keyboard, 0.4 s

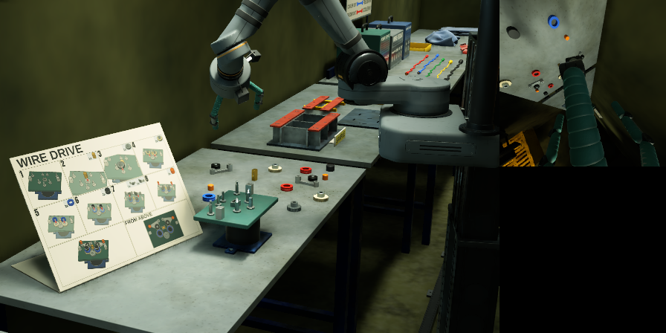R -51 419 1827, -3 65 76, -100 -3 -1, 128. Base. Camera 699, 0 31 95, 100 -1 0

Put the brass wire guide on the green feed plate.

> f42
